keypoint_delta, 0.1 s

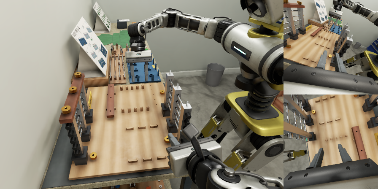R -11 410 713, 6 90 -43, -99 1 -13, 47. L 95 382 348, -20 35 91, 97 -7 24, 24. Base. Camera 1419, 0 57 82, 100 1 0

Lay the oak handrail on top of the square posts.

R453521491495515534495515534 L483488493495534485497535479
